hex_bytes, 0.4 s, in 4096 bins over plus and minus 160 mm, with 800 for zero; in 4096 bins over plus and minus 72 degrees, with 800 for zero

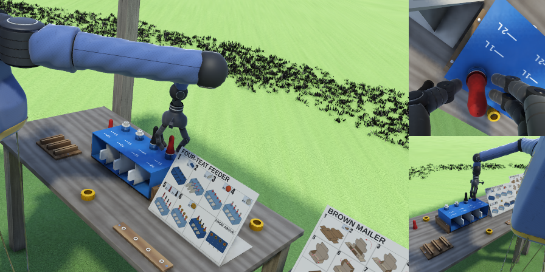R -22 887 1723, -2 100 4, -98 -2 21, 48, tips 0 -37 177, 15 34 178, -15 33 178. Base. Camera 1093, 6 43 90, 99 -14 0

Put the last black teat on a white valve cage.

7FB80A71B800800800AE4800800800800800800800800800800800800
